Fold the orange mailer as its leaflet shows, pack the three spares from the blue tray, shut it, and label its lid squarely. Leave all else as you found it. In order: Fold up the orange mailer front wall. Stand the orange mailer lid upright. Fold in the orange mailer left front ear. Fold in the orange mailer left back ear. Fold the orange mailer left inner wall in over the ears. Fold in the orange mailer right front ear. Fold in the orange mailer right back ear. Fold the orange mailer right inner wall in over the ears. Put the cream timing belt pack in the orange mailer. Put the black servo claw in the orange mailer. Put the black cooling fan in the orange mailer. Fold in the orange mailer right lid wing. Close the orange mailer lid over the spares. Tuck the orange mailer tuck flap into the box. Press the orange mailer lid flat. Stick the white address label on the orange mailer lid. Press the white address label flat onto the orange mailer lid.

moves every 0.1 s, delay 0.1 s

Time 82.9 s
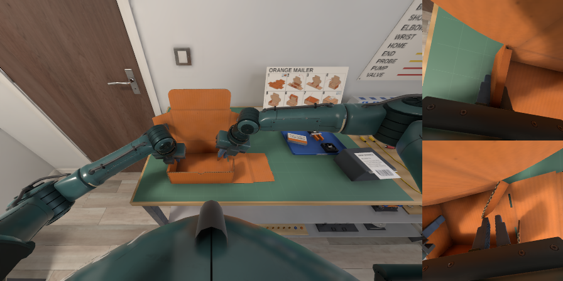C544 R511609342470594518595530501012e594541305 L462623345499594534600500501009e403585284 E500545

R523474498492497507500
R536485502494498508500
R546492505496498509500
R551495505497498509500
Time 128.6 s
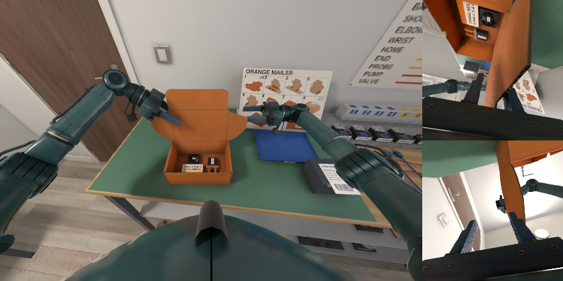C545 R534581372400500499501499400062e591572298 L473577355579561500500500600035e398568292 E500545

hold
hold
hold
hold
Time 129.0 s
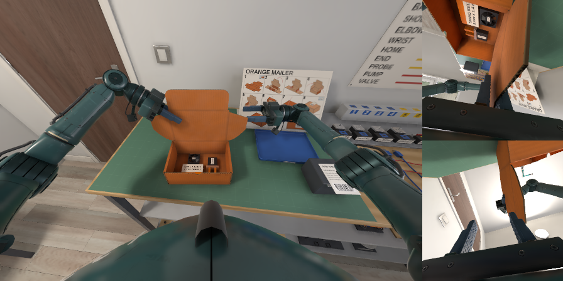C545 R534581372400500499501499400062e591572298 L473577355579561500500500600005e398568292 E500545

hold
hold
R497500498
R490500494e501509494
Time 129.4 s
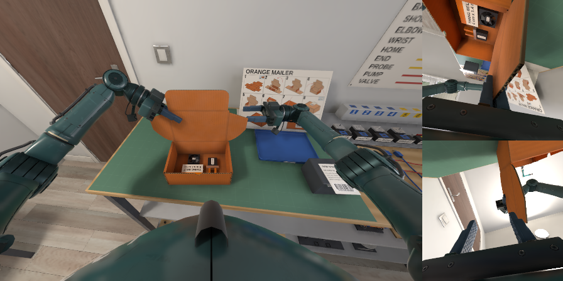C545 R534581372400500499501499400062e591572298 L473577355579561500500500600003e398568292 E500545

R487500489e505514488
R489499483
R493500479
R492500478
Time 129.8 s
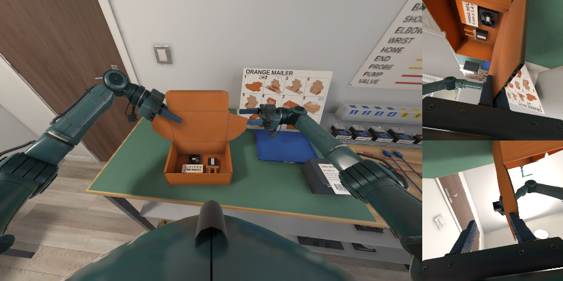C545 R530582366400500499501499400062e594577293 L473577355579561500500500600003e398568292 E500545

R488500478
R484500481 L500500501500499500500
R480500485
R477500489
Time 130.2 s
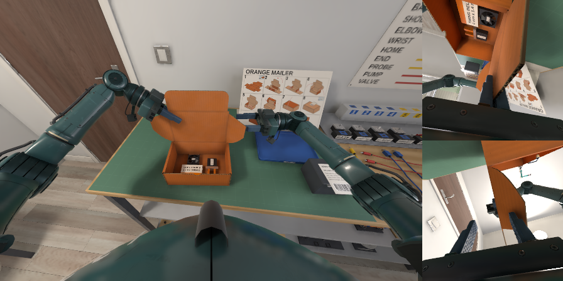C545 R525582358400500499501499400062e600581286 L473577355579561499501500600003e398568292 E500545

R476500493500500501500
R475500496
R475500499
R475500500
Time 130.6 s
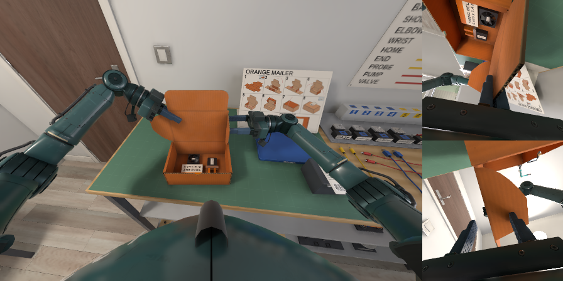C545 R516582355400500499501499400062e598584285 L473577355579561500500500600003e398568292 E500545

R480500500
R489500500
hold
R500501501
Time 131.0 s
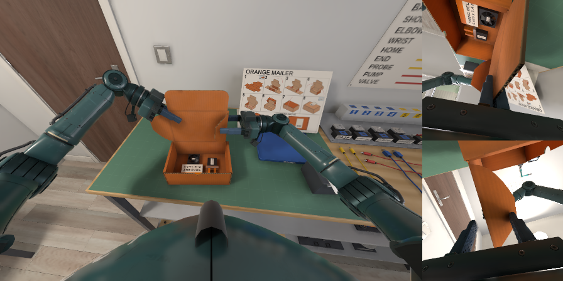C545 R508581355400500499501499400062e595585287 L473577355579561500500500600003e398568292 E500545

hold
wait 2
R500500501500500500460
R500500502500500500460
R499500503500501500460
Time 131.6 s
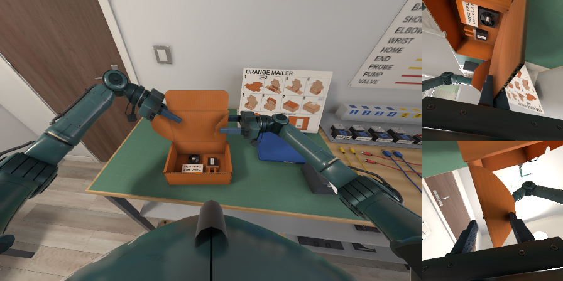C545 R508582355400499498502499400056e594585287 L473577356579561501499500600003e398568292 E500545

R499500502500501500460
R500500502500500500460
R500500503500500500467
R500500503
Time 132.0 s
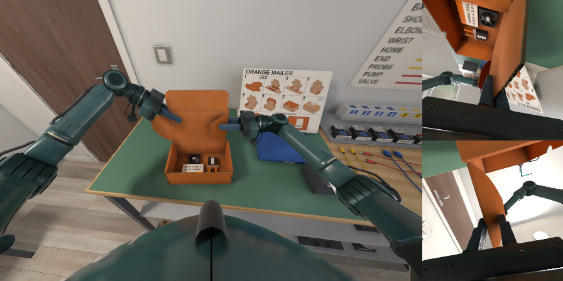C545 R508582356400499499501499400020e594585288 L473577356579561501499500600003e398568291 E500545

hold
R501500501
hold
hold
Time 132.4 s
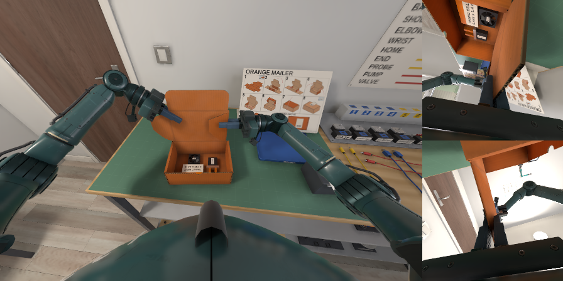C545 R508582356400499498502499400007e593584288 L473577356579561501499500600003e398568292 E500545

R501500502 L500500499500501500540
R501500503500500499500 L497499499500500500540
L486490500500500500540
L474480501500500500540
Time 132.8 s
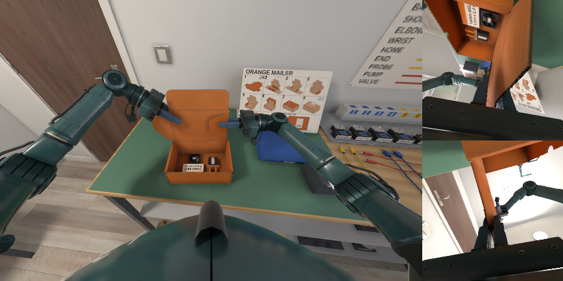C545 R508582357400500498502499400006e593584289 L472577355579561500499500600021e398568291 E500545

L466473500500500500536
R500500500500500500500 L464472500500499500500
L471478503
L480488509500498499500
